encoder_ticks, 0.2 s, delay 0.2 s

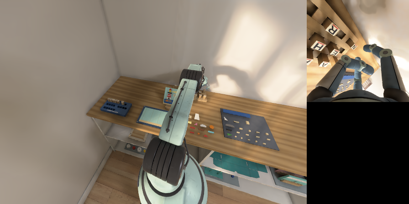R joints 98 72 44 -31 42 78, -222 -780 85, -46 -36 -81, -76 -31 57, 36, tips 0 28 102, 21 12 147, -22 12 147. Torso joints 314. Base. Head -73 46. Camera -8 133 728, 20 -67 -72, -96 -28 0
3160,2872,2546,1697,2525,2931,36,0,28,102,21,12,147,-22,12,147,314,0,0,2048,1212,2570

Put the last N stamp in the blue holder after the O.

3157,2912,2536,1678,2499,2959,35,0,28,102,21,12,147,-22,12,147,314,0,0,2048,1213,2569
